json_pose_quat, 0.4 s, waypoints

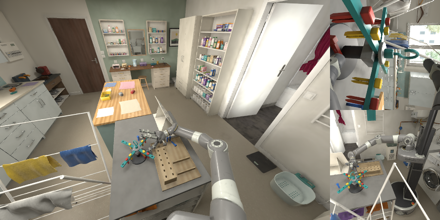R 558 407 997, -54 82 -20, -2 22 98, 140, tips 0 -83 176, 30 125 157, 0 80 178, -30 125 157. Base. Camera 27 170 1738, 80 12 -58, 14 -99 0
{"arm": {"position": [0.558, 0.407, 0.997], "rotation": [0.213, 0.186, -0.750, -0.598], "gripper": 0.140, "thumb": [0.000, -0.083, 0.176], "index": [0.030, 0.125, 0.157], "middle": [0.000, 0.080, 0.178], "ring": [-0.030, 0.125, 0.157]}, "base": [0.000, 0.000, 0.000]}

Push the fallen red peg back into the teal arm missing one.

{"arm": {"position": [0.546, 0.400, 0.992], "rotation": [0.182, 0.281, -0.742, -0.581], "gripper": 0.141, "middle": [0.000, 0.081, 0.178]}}
